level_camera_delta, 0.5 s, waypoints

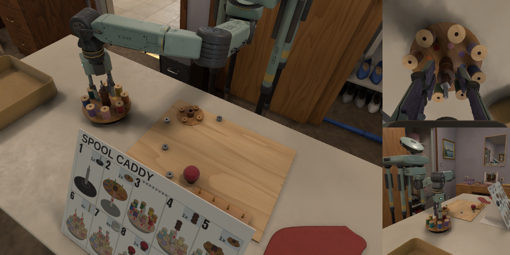R -279 612 724, 0 100 0, -89 0 -45, 40. Base. Camera 709, 4 73 68, 100 -5 0

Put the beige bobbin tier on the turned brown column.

R503471499500500500500
